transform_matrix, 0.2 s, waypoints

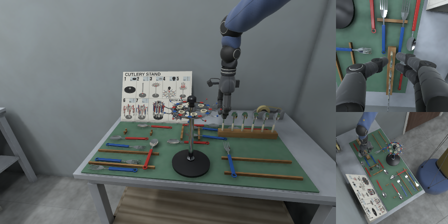R 822 -452 134, 0 -1 -100, 100 1 0, 18, tips 0 -21 176, 15 19 178, -15 20 178. Base. Camera 76 -320 504, 88 16 -44, 15 -99 -5
matrix: -0.010 1.000 -0.003 0.822 1.000 0.010 -0.005 -0.452 -0.005 -0.003 -1.000 0.134; gripper: 0.018; thumb: 0.000 -0.021 0.176; index: 0.015 0.019 0.178; middle: -0.015 0.020 0.178
base: 0.000 0.000 0.000

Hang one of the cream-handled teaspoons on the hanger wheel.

gripper: 0.009; thumb: 0.000 -0.017 0.176; index: 0.015 0.015 0.178; middle: -0.015 0.015 0.178
